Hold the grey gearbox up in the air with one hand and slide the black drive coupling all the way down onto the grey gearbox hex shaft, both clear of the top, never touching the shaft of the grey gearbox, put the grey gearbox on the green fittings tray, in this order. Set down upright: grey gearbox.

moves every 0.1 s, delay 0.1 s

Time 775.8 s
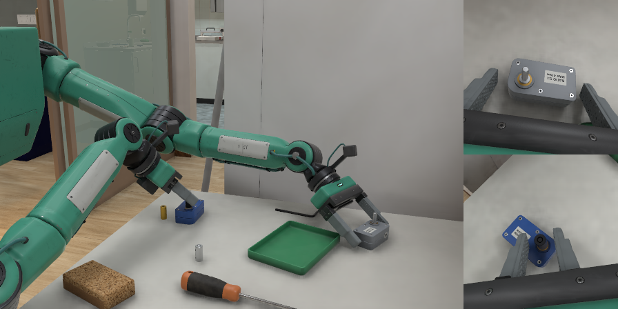C516 R476594496559572537554500416021e413588395 L572603473560559445432500426095e455565545

L498498501500500500460
L498498501500500500490
L498498501500500500490
L498498501500500500490
R499496501 L498495501
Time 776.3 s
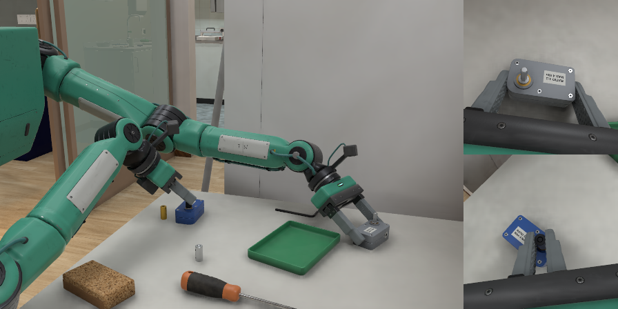C516 R476594496559572538554500416012e413588395 L572603473559559445432500426077e455565545

R499494501 L497490501
R499491501 L498483501
R499489501 L498478501
R499487501 L498474501
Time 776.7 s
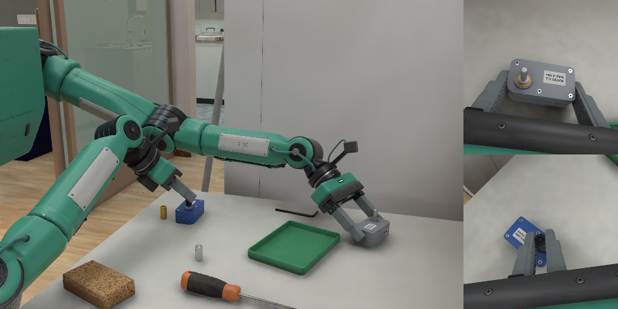C516 R476591496559572537553500416012e414587395 L572599473559559446432500426077e456564546

R499487501 L498474501
R499486501 L498477501
R499486500 L498482501
R499490500 L498489501
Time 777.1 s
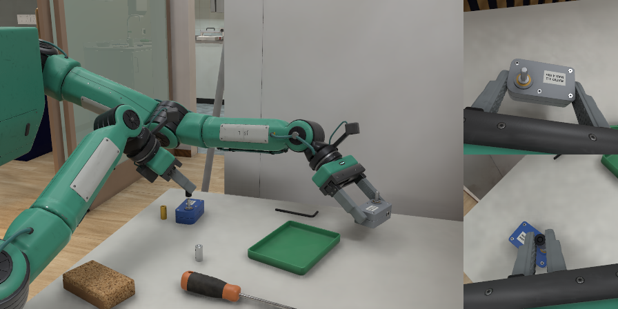C516 R476586496559572537554500416012e416585396 L572590473559559446432500426077e457562548

R499495501 L498494501
L498497501
hold
hold
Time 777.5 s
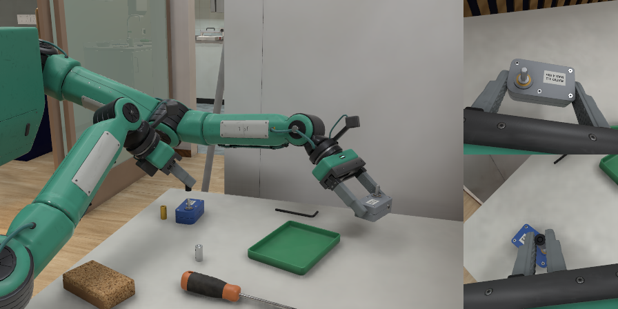C516 R476584496559572537554500416012e417584396 L572588473559559446432500426077e457562548

hold
hold
L497498501
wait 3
R505494493500499500500 L488496500499502499500e497511503
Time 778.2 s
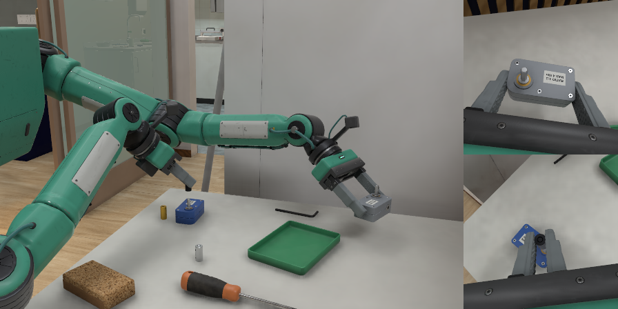C516 R476584496559572537554500416012e417584396 L571588473559559446432500426077e457562549

R513489484500498500500 L477494498499504499500
R519484476500497500500 L467494497500506500500
R522481472500496500500 L460493495500507500500
R525479468500495500500 L455493494499509500500
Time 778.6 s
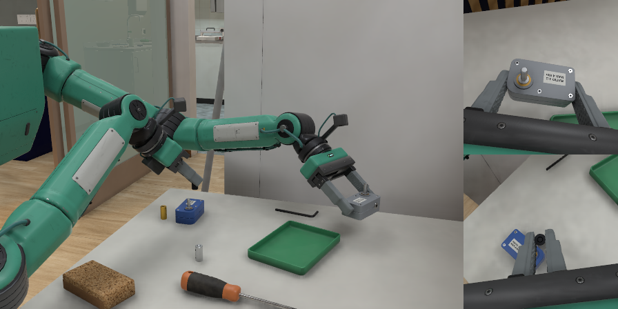C516 R481580490558572539556500417012e417580392 L563587472557559443429501430077e455570554

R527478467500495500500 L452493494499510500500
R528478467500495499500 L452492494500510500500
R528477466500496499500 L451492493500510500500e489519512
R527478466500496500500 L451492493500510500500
